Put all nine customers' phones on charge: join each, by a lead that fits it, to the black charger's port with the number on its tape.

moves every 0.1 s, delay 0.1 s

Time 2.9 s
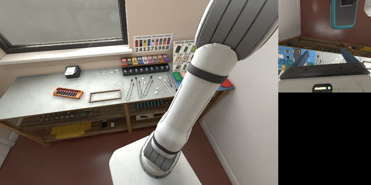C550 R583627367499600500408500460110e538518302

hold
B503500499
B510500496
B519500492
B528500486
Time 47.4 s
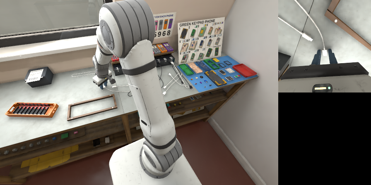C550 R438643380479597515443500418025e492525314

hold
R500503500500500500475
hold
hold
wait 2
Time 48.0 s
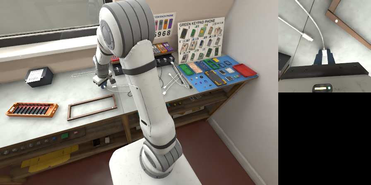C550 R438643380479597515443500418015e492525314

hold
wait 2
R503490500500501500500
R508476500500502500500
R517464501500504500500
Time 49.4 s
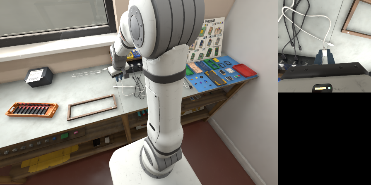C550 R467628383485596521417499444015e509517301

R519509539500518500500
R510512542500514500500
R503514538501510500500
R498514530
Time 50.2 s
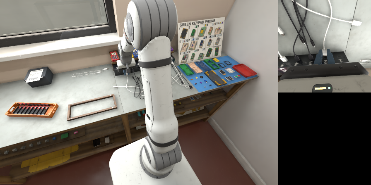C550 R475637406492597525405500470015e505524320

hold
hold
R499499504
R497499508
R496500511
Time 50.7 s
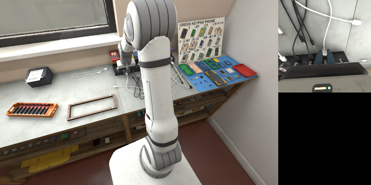C550 R475636407492596525405500470015e505524321

R497500510
R497499510
R496499512
hold
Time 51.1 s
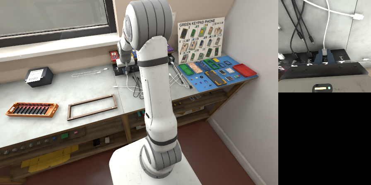C550 R474637410492597524405500470015e504526324

hold
R499499502
R500500499
R501500498
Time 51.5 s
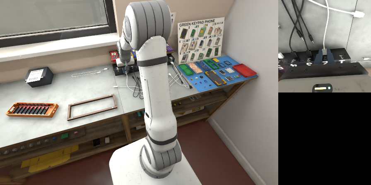C550 R474637411492597524405500470015e503527325

hold
hold
R501500498499500499515
R501500498499500499510
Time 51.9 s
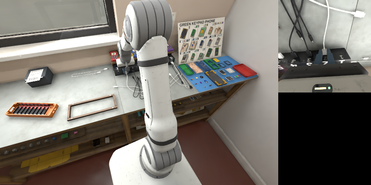C550 R474637411492596525405500470015e504526323

hold
hold
R500498499
R503487496
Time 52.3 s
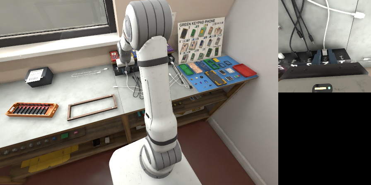C550 R474637411492597525405500470025e504526324

R509476493500499500495
R524475487500496500500
R539484482500493500496
R546493480500492500500
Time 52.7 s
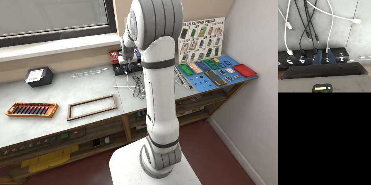C550 R480629407492597524406500466016e507523318

R544501481500493500500
R530512488500495500500
R515518494
R504515498
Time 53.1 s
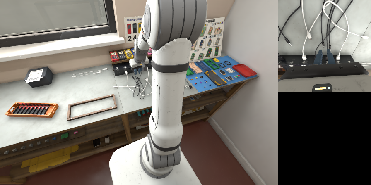C550 R495631401489596524409500458016e514519311

hold
hold
hold
hold
R499501510500498500500
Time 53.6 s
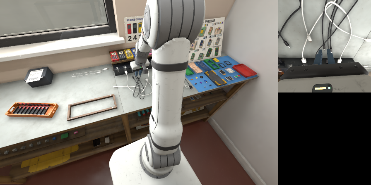C550 R496633400489596524409500458016e514520313

R498504519500496500500
R498512516
R499517506
R500515499
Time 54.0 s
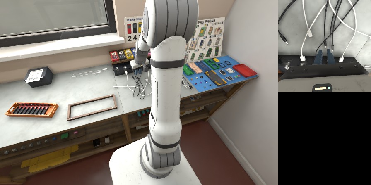C550 R495636405488597523411500455016e514522318

R500510498
R500505494
R499502490
R501503489
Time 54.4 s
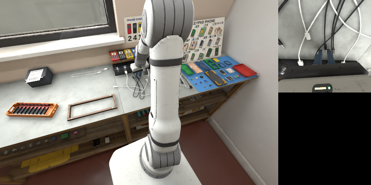C550 R495640405488597523411500455016e513523320

R503506491
R503507495
R501505497
R500503500
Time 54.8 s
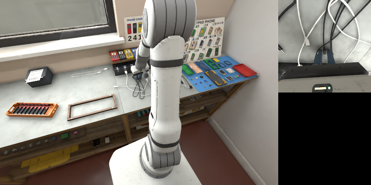C550 R496642401488596524411500455016e513522319

hold
R500501500499500500484
hold
hold
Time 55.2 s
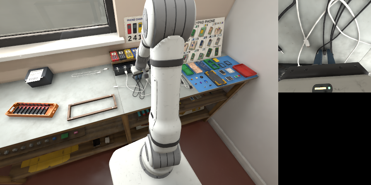C550 R496643401488597523411500455016e514523319

hold
hold
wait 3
R500489499
R501476497
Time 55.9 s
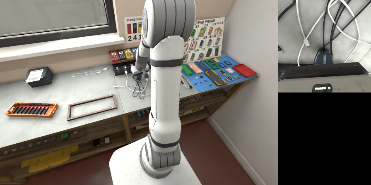C550 R496643401488597523411500455008e513523319

R502464496
R502460497
R503458505500502500500
R505459516500505500500
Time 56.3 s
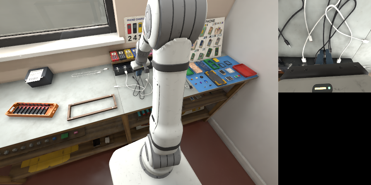C550 R497630400488597523411500455008e515519311

R507466530500509500500
R508475540500510500500
R505489541500509500500
R500499537500506500500
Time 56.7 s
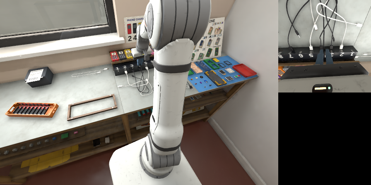C550 R499616411490597524407500464008e515520312

R496507528
R495509520
R497506510
hold
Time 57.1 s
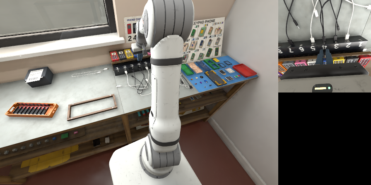C550 R498618423492597524405500469008e514524323

R500500500
hold
hold
hold
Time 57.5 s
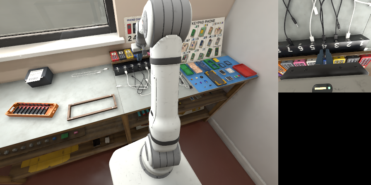C550 R498618424492597525405500469008e514525324

R499500503
R498501507
R497501510
R497499510
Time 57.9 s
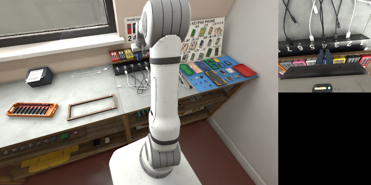C550 R497618425492597524405500469008e514526325

R498499509
R498499509
R497500510
R497499511501501500500
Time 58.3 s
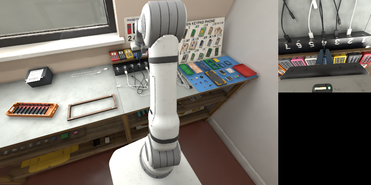C550 R496619429492597524405500469008e513527328

hold
R498499506
hold
hold
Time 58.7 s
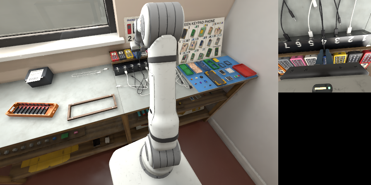C550 R496618430492597523405500470008e512528330

R499500502
R500501499
R501500498
R501500498
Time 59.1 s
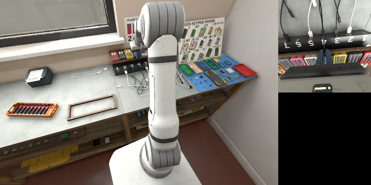C550 R496619430492597524405500470008e513528329

hold
hold
R501500499500500500515
R501500499500500500510
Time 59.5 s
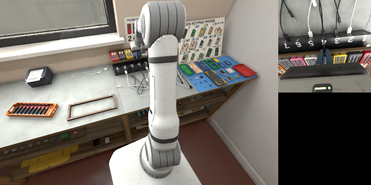C550 R496619429492597525405500470008e513527328

hold
hold
R499493498499499500500
R499481493499498500500
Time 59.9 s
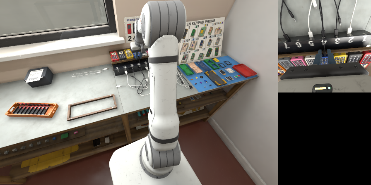C550 R496619429492597525405500470018e513527328

R495480482499494499500
R488492467498488499500
R482507459497483498500
R481514457497482498500
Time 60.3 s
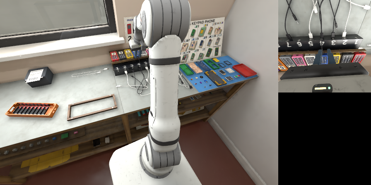C550 R494613422491597522408500461018e513524322

R484523462497484498500
R488535471497487499500
R492539482498492500500
R496534491499496500500
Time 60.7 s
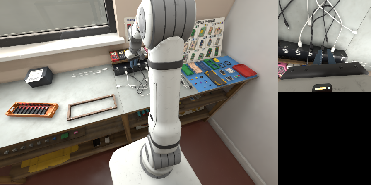C550 R487622407489598517419501442018e512521316

R499522497
hold
R500502500
hold
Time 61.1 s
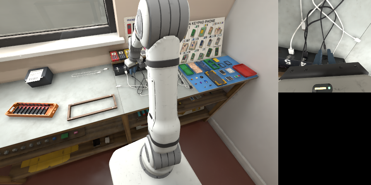C550 R487633404488598515421500439018e510523319

hold
hold
R495503500
R490508500
